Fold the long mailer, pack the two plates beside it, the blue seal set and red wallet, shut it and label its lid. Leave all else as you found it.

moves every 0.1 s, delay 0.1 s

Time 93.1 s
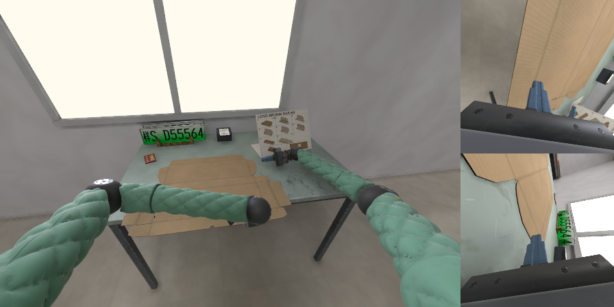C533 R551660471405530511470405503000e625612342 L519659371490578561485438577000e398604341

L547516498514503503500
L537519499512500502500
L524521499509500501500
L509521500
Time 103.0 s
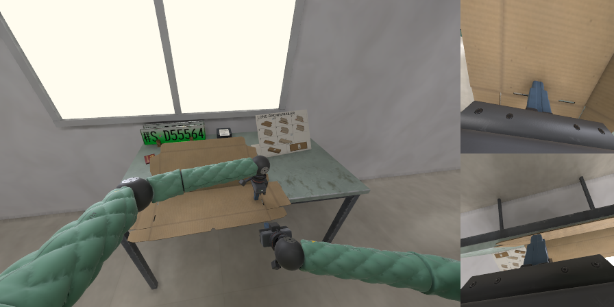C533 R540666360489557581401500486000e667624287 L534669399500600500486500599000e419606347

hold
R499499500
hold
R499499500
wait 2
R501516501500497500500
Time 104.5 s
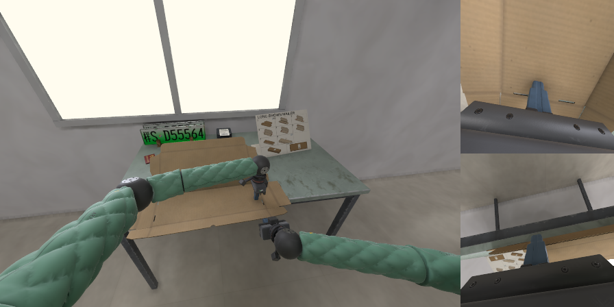C533 R540667368486558580402500482000e667622289 L534669399500600500486500599000e419606347

R495474520
R494480524e495495516
R494484528
R494491530
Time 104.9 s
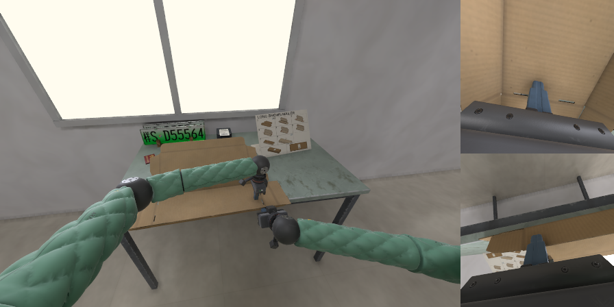C533 R538659375486559580402500482000e666620294 L534669399500600500486500599000e419606347

R494498530
R494506529
R495511526
R497509517
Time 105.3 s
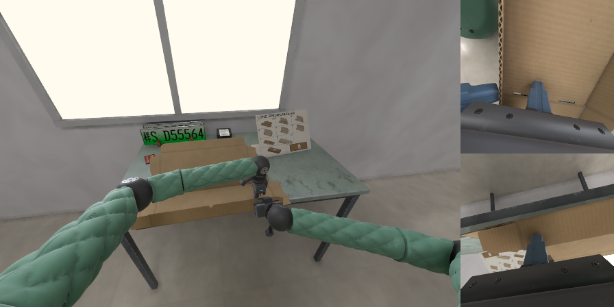C533 R536660386486558580402500482000e662621299 L534669399500600501486499599000e419606347

hold
hold
hold
R502494488e507495497
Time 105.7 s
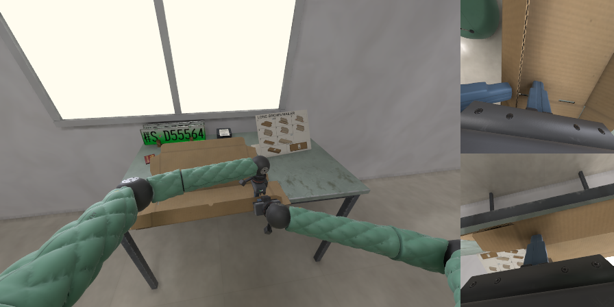C533 R535661389485558580402500482000e661623300 L534669399500600501486499599000e419606347

R505489472e512490492
R507495462500500500500
R508501461499499501500
R512497471494497502500
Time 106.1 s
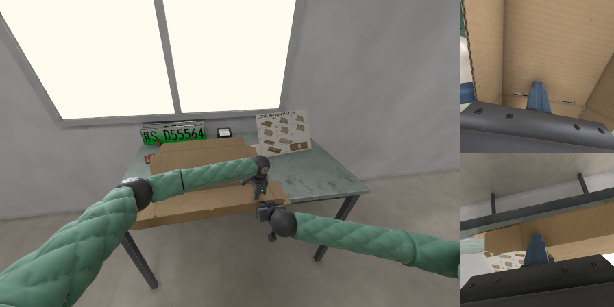C533 R538659377485558580402500482000e665619297 L534669399500600500486500599000e419606347

R517486485489494503500
R521478495484492504500
R523477499483491505500
R527477507485490508500
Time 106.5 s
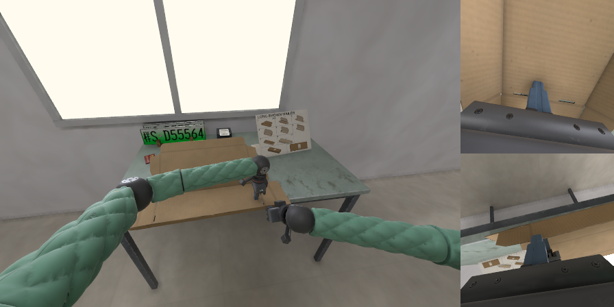C533 R545654372476569568404492474000e674607291 L534669399500600501486500599000e419606347

R531477514486489510500 L498507495
R532479520488489511500 L494491492499499500500
R529481523489490511500 L488472489500498500510
R524485529488492511500 L480456486501497500500e479483502
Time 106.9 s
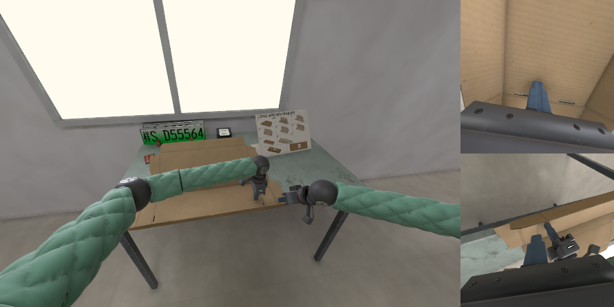C533 R557646378457576549411473464000e683584283 L532667397500600500485500599000e417606346

R516489536487493511500 L473454482501498500540e474480501
R506495544486494510500 L464464477502499500534
R498501549485496509500 L457480474504499501540
R492505552483497509500 L451491471505499502533
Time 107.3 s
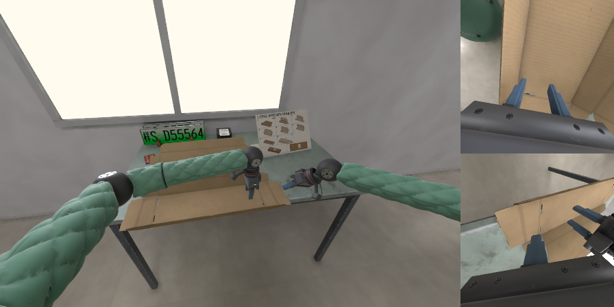C533 R563643394442575530420453463000e683581285 L520651389500600503482497598054e404599346

R490506552484497508500e466534551 L450495470506500501540
R490505552485497507500e462532552 L449496470506500501533
R490504552485497507500e457531553 L450495470505500501500
R490505551485497508500e452529553 L464495477503500501500
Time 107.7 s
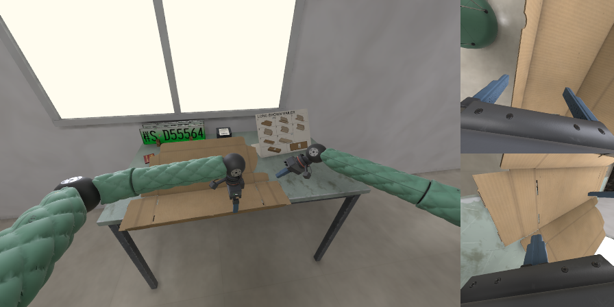C533 R560645416432573510428437472000e671593304 L501649377499599512482488598110e382598337

R490505553485497508500 L483498488502500501500
R492505553485497507500
R491506553485497507500 L501500500
R493504536489499504500
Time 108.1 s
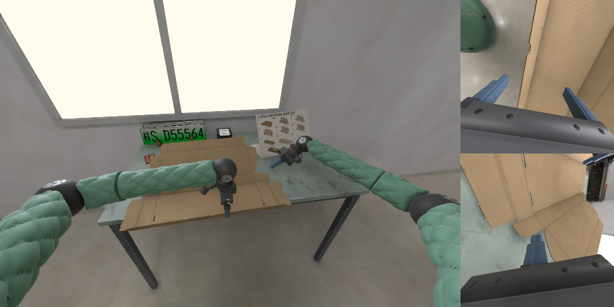C533 R557648439424564491437424484000e652604324 L495649373498599514482486597110e374597333

R495500514495500501500
hold
hold
hold
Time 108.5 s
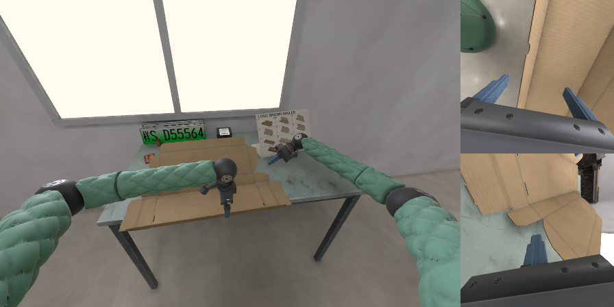C533 R556648445422561485440421489000e642606332 L495649372498599514482486597110e374597332

hold
hold
R499500500 L499501501
hold
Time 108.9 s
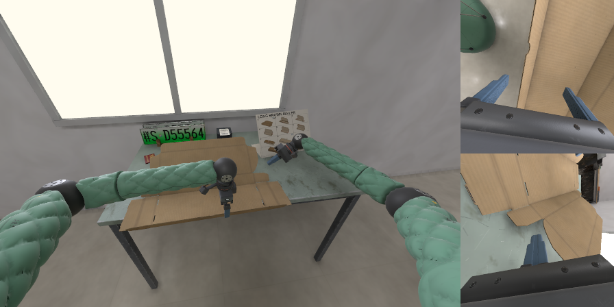C533 R556649445422561486439421490000e642606333 L495649373498599514482486597110e374597332

hold
R500498498
hold
L499502500
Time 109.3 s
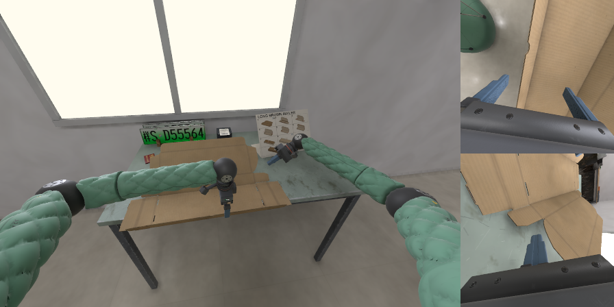C533 R556649445422561486439421489000e642606333 L495649373498599514482486597110e374597333

L498516502
R497502500 L498531504
R489516505e480508513 L498539504e505517496
R482530508e471514516 L498538504
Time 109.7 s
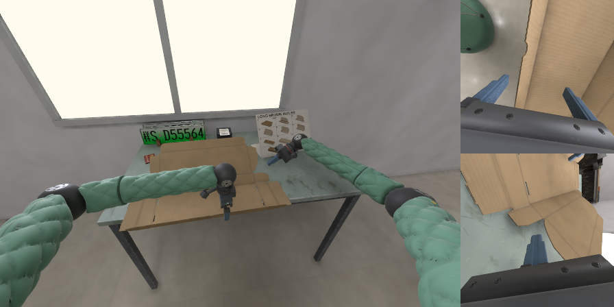C533 R555650446422561486439421489000e641606333 L494658375498599514482486597110e374600332

R480538505e470518514 L498531504500501500500
R487535497e479518506 L498524502
R495520481e498513493 L500516500
R502504467e515507484 L500513499
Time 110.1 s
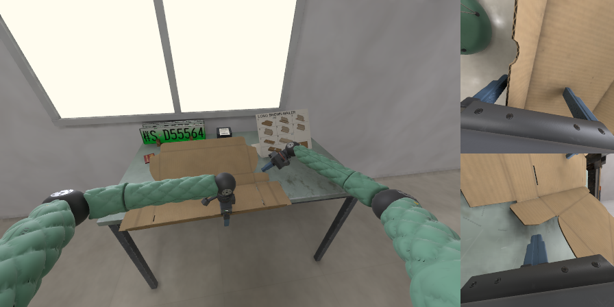C533 R549664446422561486440421490000e635611335 L494670376498599513483486598110e376605330

R505491462501500500500e523500481
R501486466 L499508498
R494481471
R485478474
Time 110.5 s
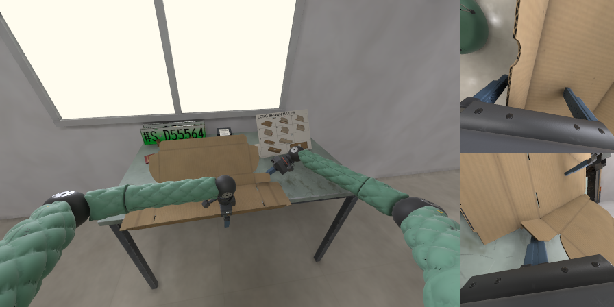C533 R550661434422562487439421489000e645611328 L494671377497599517483483597110e375606331

R476479477
R471482481
R467489486
R472495493e488504509
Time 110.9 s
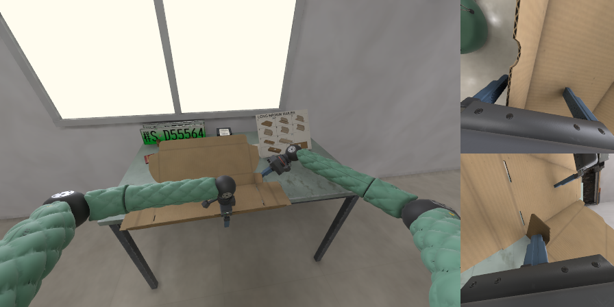C533 R541654425423562486439421489000e649610325 L494671377497598517483483597110e375606331

R500500502e494501505
R534502507e505496497
R551502499
R549499485
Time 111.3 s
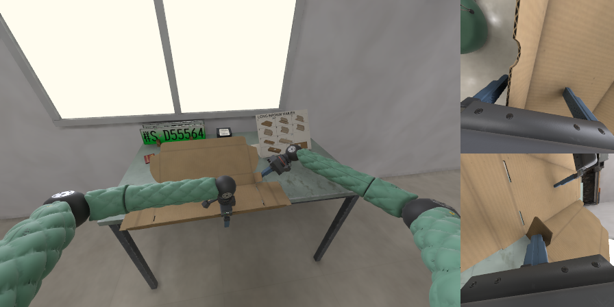C533 R545655426422562486439421489000e650609325 L494671377497598517483483597109e376606331

R539494469
R526489457
R516488448
R510487444e531481465
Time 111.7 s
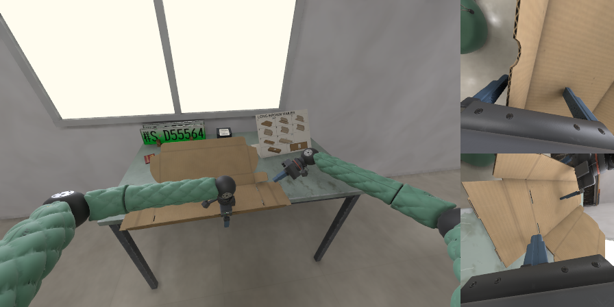C533 R559653413422562486439421489000e662605312 L494671377497598517483483597110e375606331

R507487442e529478466
R507487443
R507488442
R506491445
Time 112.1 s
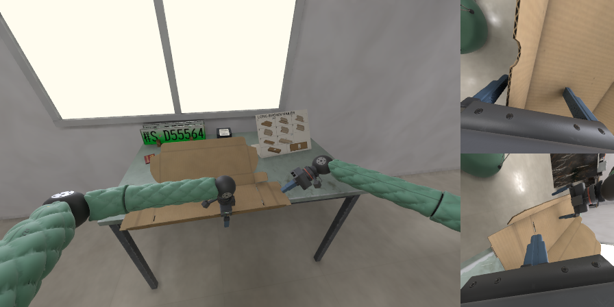C533 R563648389422562487439421489000e675595297 L494671378497599517483483597110e375606331

R502507457
R498525468
R494541483
R492543497e491522508
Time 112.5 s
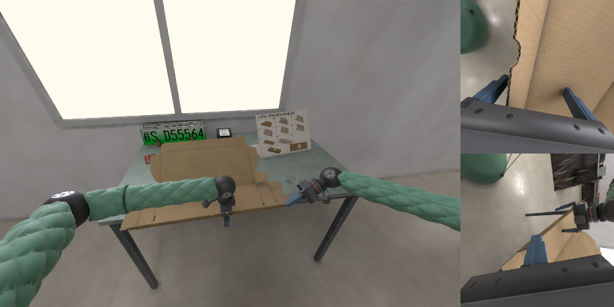C533 R563654374422562486439421489000e682588286 L494671378497599517483483597110e375607331

R489526518e485524520
R488504533
R484489539
R480485536
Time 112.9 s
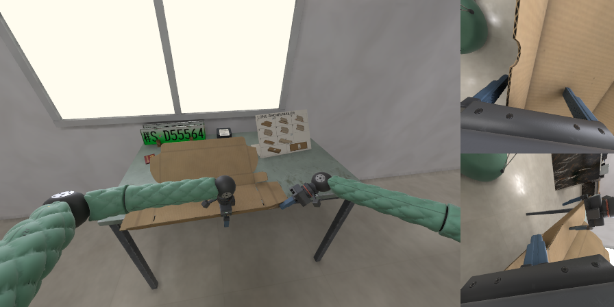C533 R560662382422561486440421489000e678596291 L493671378497598517483483597109e375606331

R471483528
R464486518
R458490507
R464495499e485510518
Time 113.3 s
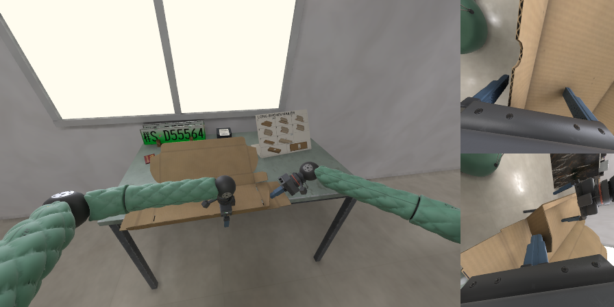C533 R547657392422561486440421489000e670603302 L494671378497598517483483597110e375606331

R497499498
R531499500501501500500
R551499499504501499500
R553497496508500498500
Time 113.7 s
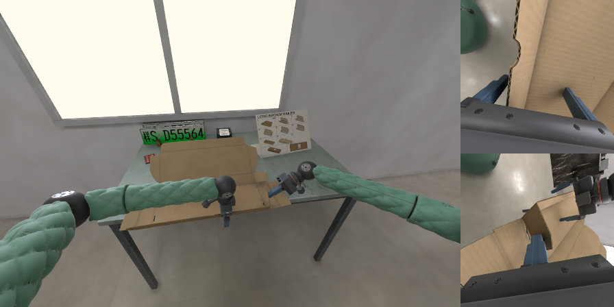C533 R550657392422562487439421489000e670603303 L494671378497598517483483597110e376606331

R551493497513500498500
R545491499514500497500
R527493500509500498500
R509497500
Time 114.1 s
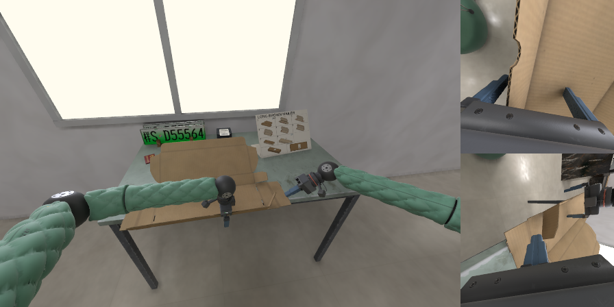C533 R570654392425566498437427476000e679593291 L494671378497598517483483597110e375606331

hold
hold
R499498499
hold
R499497498
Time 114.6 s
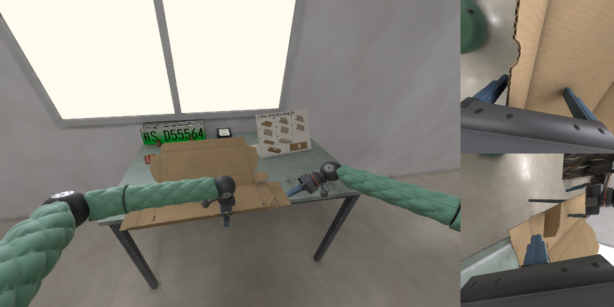C533 R570654392425566498437427475000e680592289 L494671378497598517483483597110e375606331

R499497498
hold
hold
R509504502506501500500e502497497
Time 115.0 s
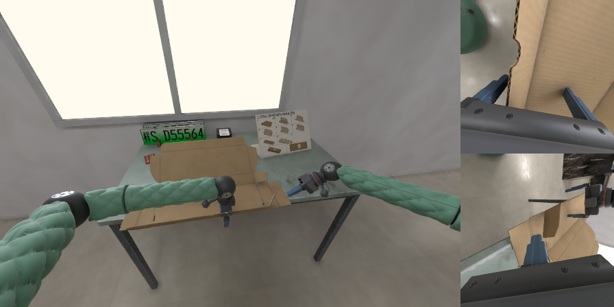C533 R570654391425566498437427475000e680591289 L494671378497598517483483597110e375606331

R519510504513501499500
R525514505516501499500
R521516504515501500500
R516521504512501500500
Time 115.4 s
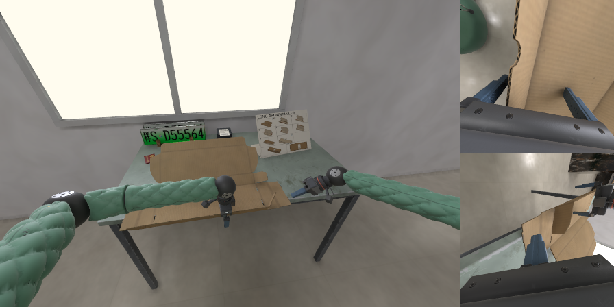C533 R578659393425565510436432464000e682588285 L494671378497598517483483597110e375606331

R509527502508501500500
R502534500
R496536499
R488523498
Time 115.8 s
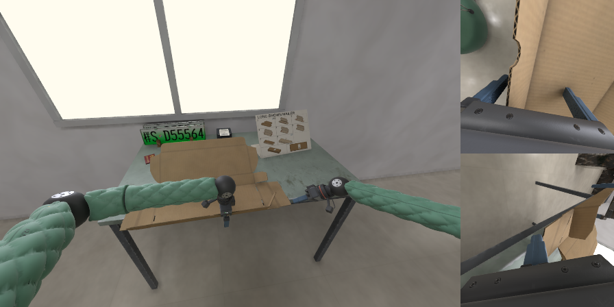C533 R581671394425564517436436458000e683591282 L493671378497598517483483597110e375606331

R483508496
R479498495
R480495495
R486483497e499497506
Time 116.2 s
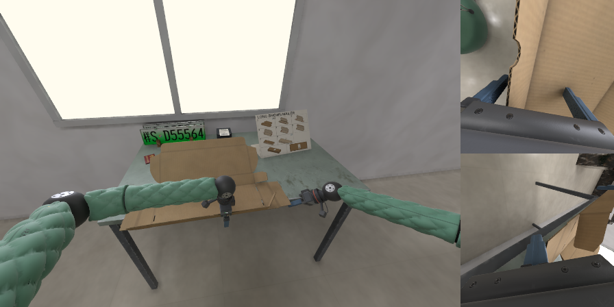C533 R574675393425564517436436459000e681596284 L493671378497598517483483597110e375606331

R492470499501500500510
R493465500502499500506
R493467503503497500513
R494475511507493502500
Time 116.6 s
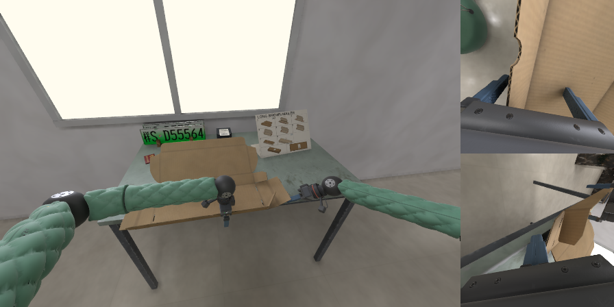C533 R572664393425564518436436457009e682592284 L493671378497598517483483597110e375606331

R494486517511489503511
R495492521513487504500
R495493521514487503510
R495492521514487503500
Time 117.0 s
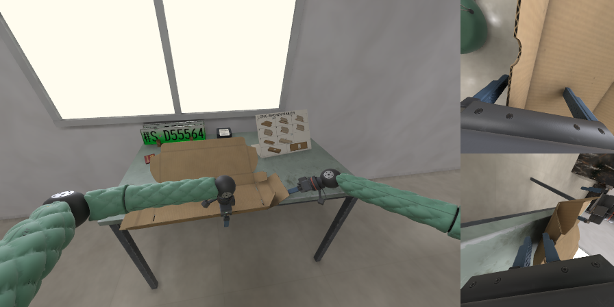C533 R570659400420558515447442438033e679596287 L493671378497598517483483597110e375606331

R494492521514487504516
R492492523513487505500e480525522
R490493525510487506524
R487493530506486507500
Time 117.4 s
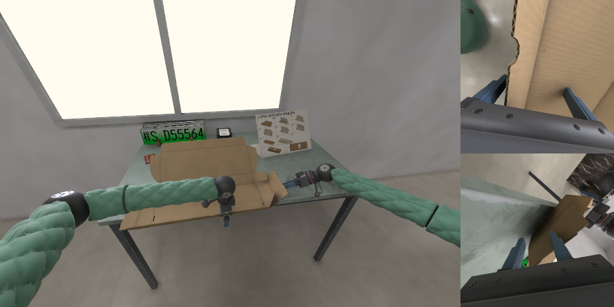C533 R568657410414551509464453420060e674604293 L493671378497598517483483597110e375606331

R483494533503486509527
R481494535502486510500
R481494535501486510514e449525549
R479493530499487509500
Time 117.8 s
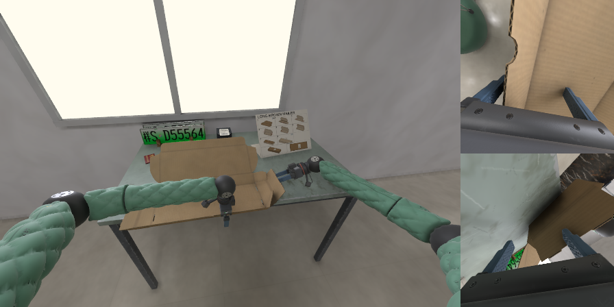C533 R561655423408539492488454412107e659617308 L493671378497598517483483597110e375606331

R477492525496490507500
R474494518493492506500
R475493514491494505500
R483495507493497502500
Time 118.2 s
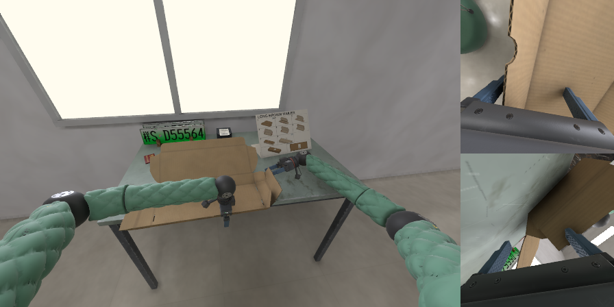C533 R553653433407527477506448415109e642622323 L494671378497598517483482597110e375606330

R492497502497499500500
hold
hold
R490498497499502501500 L500506500494500499492
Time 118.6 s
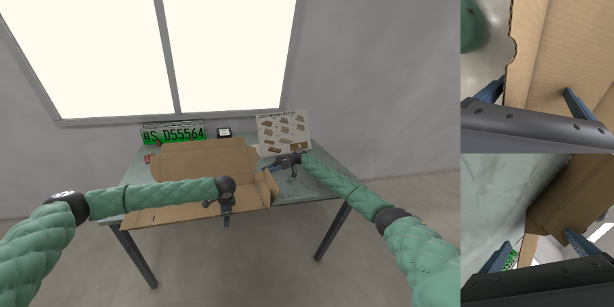C533 R550652434407525473509445417109e637623328 L494671377497598517483482597110e375606330

R480497495499503503500e492507501 L499505502493500499484
R474498494499504503500e492509500 L499505503492501498500
R474498495499504503500e491509500 L499506500492501498490
R474498494500503503500 L499506501492501499500
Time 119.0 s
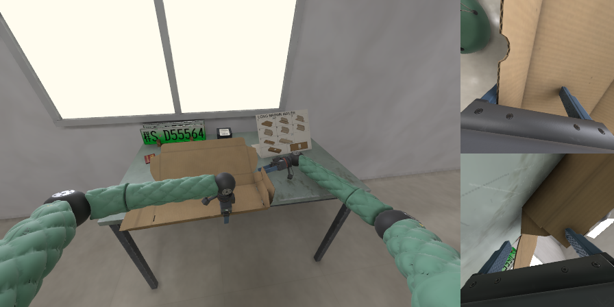C533 R543651433405521476508444418109e636625327 L494670380498599513482486597087e376606331

R476498493502502503491 L499506501492501499491
R481496488507501503500 L499506502492501498500
R487493484511502502477 L499507501492501498491
R493490481516502502500 L499506503492501499500
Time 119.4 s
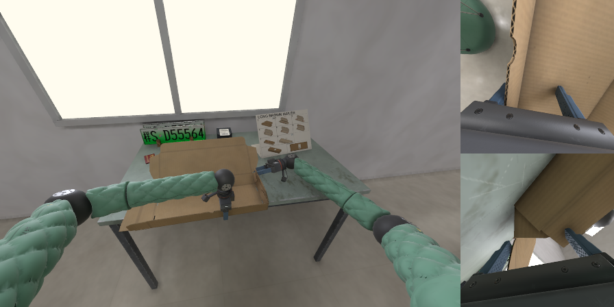C533 R535651430404518480508449415097e635629325 L493670381499600508482492598071e377605331

R497489481519503501486e514504484 L500507502491501499500
R499490482521503501500e516503482
R500491485520504501488
R499492486520504501500 L499508500
